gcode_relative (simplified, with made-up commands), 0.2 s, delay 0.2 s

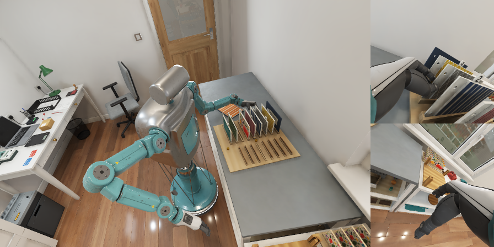R 323 -467 163, 0 0 -100, 100 0 0, 96, tips 15 -12 123, 21 106 124, 4 106 125. L 474 460 81, 54 -80 -26, -83 -55 -2, 0, tips 15 -40 123, 21 -51 125, 2 -52 124. Base. Camera 549 -661 1076, -40 61 -68, 91 37 -20

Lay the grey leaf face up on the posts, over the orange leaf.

T2 G91 G1 X1.6 Y0.4 Z9.7
